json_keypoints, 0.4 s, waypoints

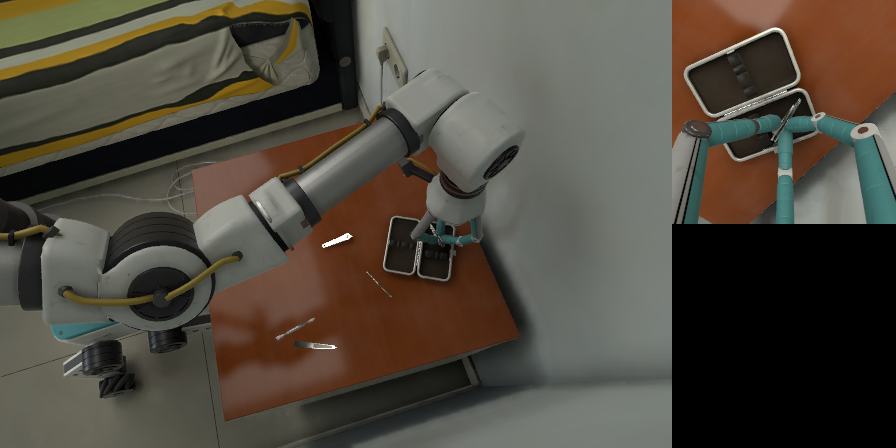R 747 -235 28, 0 0 -100, 99 14 0, 4, tips 0 -10 199, 6 5 198, -6 5 198. Base. Camera 557 -441 702, 3 40 -92, 95 -30 -10
{"arm": {"points": [747.7, -234.9, 147.9, 735.5, -237.1, 27.9, 759.0, -233.7, 27.8], "thumb": [0.0, -9.8, 199.4], "index": [5.7, 4.9, 198.3], "middle": [-5.7, 4.9, 198.0]}, "base": [0.0, 0.0, 0.000]}

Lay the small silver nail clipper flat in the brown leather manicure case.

{"arm": {"points": [744.7, -238.3, 142.5, 734.8, -239.6, 22.5, 754.6, -236.9, 22.5], "thumb": [0.0, -2.5, 197.1], "index": [0.7, 0.6, 196.2], "middle": [-1.0, 0.4, 196.0]}}
